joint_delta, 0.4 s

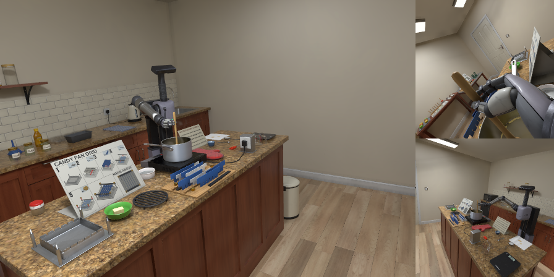R joints 130 38 23 81 -7 31 53, 726 -281 295, 86 50 -5, 50 -86 -4, 10, tips 15 24 105, 23 46 105, 7 46 105, -9 37 46. Torso joints 827. Base. Camera 2352 -1130 657, -80 54 -26, 58 81 -8

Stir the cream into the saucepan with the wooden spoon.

R377386540276543419526490t503529488i495488495m497487493r500500500 B500500500
